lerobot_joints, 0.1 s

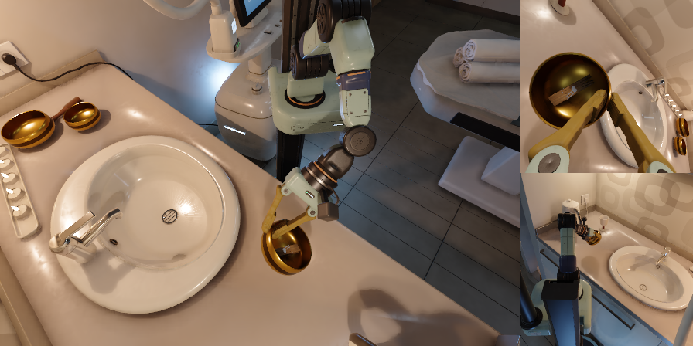R joints -4 33 102 -77 47 -95, 459 -134 1060, 41 -69 -59, -51 -72 48, 2. Torso joints 787. Camera 631 -147 1518, -55 0 -84, 7 100 -5
{"j1.pos": -3.7, "j2.pos": 32.6, "j3.pos": 102.3, "j4.pos": -77.4, "j5.pos": 47.1, "j6.pos": -95.5, "grip.pos": 2, "t1.pos": 787.0}

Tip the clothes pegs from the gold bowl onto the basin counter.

{"j1.pos": -3.8, "j2.pos": 37.1, "j3.pos": 98.6, "j4.pos": -84.8, "j5.pos": 50.7, "j6.pos": -97.6, "grip.pos": 0, "t1.pos": 787.1}
